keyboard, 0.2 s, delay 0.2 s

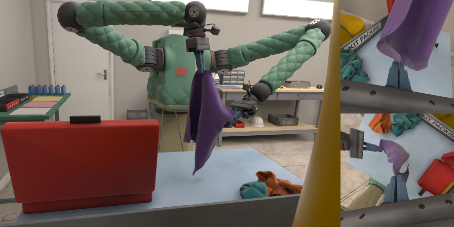R 122 53 997, 18 98 -3, -52 7 -85, 3. L 256 259 1017, -70 54 -47, -52 8 85, 2. Base. Camera 504, 1 22 97, 100 -4 0

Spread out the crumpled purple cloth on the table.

R> a6 f10 s4 k1 q5 l2 x2 L> d11 r10 w2 i3 e2 l5 x2
